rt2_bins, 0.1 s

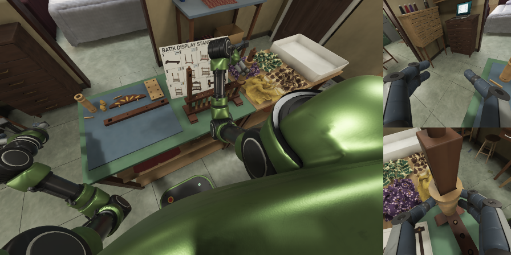R 512 -547 229, -33 -70 -63, -91 41 2, 38, tips 0 -28 145, 12 27 147, -12 27 147. L 569 456 240, 73 60 -33, 53 -80 -28, 66, tips 0 42 145, 12 -41 147, -12 -41 146. Base. Head -26 61. Camera 92 -28 673, 43 -21 -88, -43 -90 0

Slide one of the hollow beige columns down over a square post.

0 131 133 132 128 128 128 161 128 125 128 128 131 128 128 131 128 143 113 119 120 129 126 119 128 128 128 128 128 128 128 128 128 128 128 128 128 128
